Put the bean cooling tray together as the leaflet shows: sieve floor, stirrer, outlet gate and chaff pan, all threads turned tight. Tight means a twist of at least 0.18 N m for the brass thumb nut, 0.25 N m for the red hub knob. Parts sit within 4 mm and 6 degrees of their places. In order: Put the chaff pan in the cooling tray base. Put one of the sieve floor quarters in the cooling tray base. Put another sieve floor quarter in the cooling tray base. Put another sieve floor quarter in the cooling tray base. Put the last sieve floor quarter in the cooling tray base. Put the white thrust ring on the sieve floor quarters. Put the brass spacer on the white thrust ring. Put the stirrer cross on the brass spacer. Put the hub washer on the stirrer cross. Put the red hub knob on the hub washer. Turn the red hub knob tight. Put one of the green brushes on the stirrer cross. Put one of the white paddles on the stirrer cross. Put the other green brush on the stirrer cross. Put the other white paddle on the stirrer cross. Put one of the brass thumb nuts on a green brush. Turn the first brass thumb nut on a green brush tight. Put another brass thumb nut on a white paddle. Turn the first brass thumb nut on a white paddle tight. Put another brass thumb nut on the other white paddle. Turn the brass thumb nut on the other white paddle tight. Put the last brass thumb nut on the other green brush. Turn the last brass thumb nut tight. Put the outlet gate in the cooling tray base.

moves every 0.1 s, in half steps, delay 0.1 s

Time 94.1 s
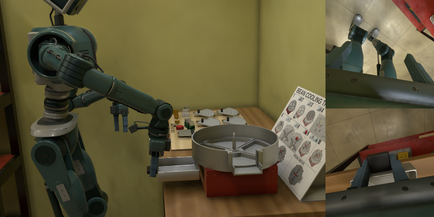C514 R483622534483598500497500600040e433530507 L439628672500597476546479414110e370595707

R502500500
hold
hold
R504498500
R508498500
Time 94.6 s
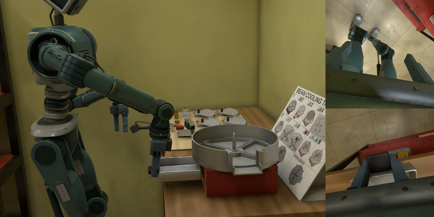C514 R483622534483598500497500600040e433530507 L439628672500597476546479414110e370595707

R510498499
R510500499
R512500499
R512498501
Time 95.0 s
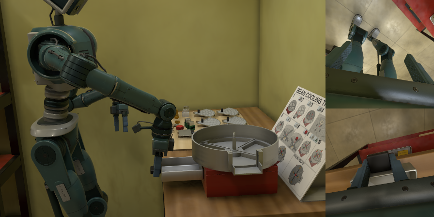C514 R485622534483598500497500600040e435530508 L439628672500597476546479414110e370595707

R510498501
R510498501
R510498499
R510500499
